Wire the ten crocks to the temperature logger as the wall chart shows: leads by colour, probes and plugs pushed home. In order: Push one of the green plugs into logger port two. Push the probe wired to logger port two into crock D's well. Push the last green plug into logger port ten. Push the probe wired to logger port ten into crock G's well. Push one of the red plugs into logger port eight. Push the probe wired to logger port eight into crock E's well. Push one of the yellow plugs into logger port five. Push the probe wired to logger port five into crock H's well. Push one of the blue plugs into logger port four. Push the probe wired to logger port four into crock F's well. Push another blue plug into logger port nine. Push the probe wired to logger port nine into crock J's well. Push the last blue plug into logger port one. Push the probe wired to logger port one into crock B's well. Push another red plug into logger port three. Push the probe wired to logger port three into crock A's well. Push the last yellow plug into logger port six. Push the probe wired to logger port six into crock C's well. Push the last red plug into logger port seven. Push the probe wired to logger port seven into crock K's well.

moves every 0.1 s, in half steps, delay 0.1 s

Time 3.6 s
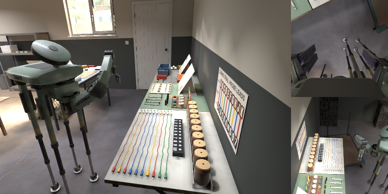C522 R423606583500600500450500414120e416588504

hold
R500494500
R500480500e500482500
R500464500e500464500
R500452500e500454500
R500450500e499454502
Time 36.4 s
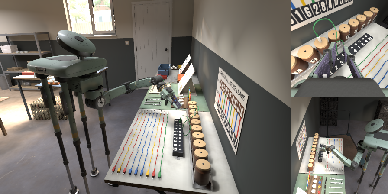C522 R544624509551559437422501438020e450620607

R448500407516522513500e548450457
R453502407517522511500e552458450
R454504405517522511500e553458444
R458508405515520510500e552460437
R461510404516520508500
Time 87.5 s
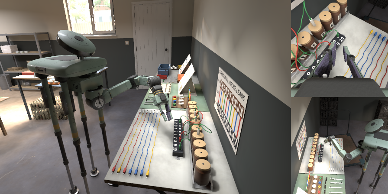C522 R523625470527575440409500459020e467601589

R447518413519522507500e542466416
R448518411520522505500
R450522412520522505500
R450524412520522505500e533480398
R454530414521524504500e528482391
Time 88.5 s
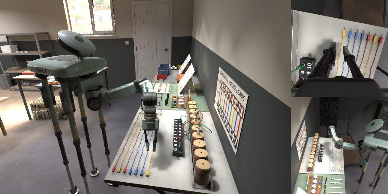C522 R498641423499596471400500502020e485591533

R484542452520520496500e492514413
R489532468513514497500e492512440
R496516485505506498500
hold
hold
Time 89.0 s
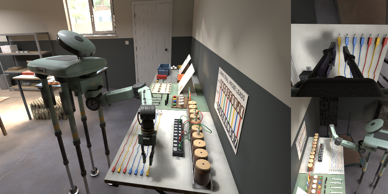C522 R495649413497599485401500516020e484594512

hold
hold
R502532496
R501564494500502500500
R500568496e508532497
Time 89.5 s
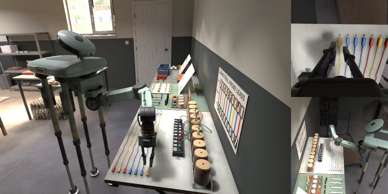C522 R495654413498599485401500516020e484595512

R498552499e504518500
R499530502
R500516500
R502508501
R500502500
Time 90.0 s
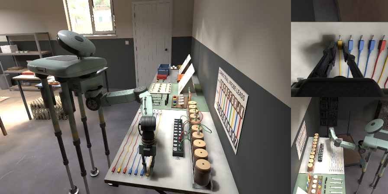C522 R495664412497599485401500517020e486601512

hold
R500500500500500500480
hold
hold
hold
hold
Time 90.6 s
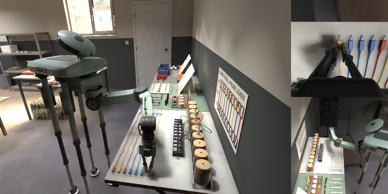C522 R495664412497599485401500517012e486601512

hold
hold
hold
R502480501500508500500
R505458503503520499500
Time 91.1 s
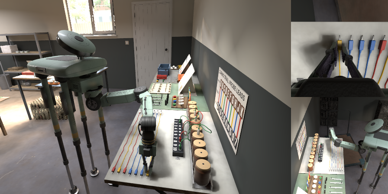C522 R495664412497599485402500518011e486601512

R512440508504528500500
R514430512505534498500e491470491
R517428515506536496500e488464492
R520426519509538496500e487466487
R524430523510536494500e487470487
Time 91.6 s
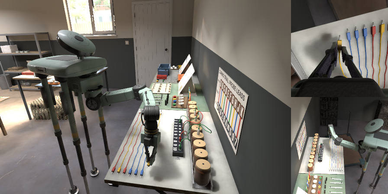C522 R498648415495599489409500542011e484595510

R528434530511534492500e487466487
R532434534514534489500
R534438539515534488500
R537444543514532485500
R539448547515530483500
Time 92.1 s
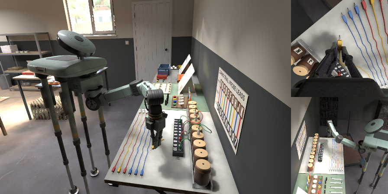C522 R506630423501600501428500570011e480586508

R539452551516528481500e488462519
R540456554515526479500e488460528
R541462556516524477500e490466538
R544468560515522474500
R543474562514520471500e503486553
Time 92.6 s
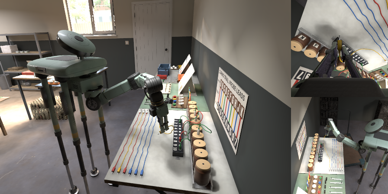C522 R517617438521597512449500586011e478577515

R542478564515518470500e505496556
R541484565515516470500e508506560
R539488564513514469500e508508564
R539496564512514468500e510516565
R538500562513512466500e505514565
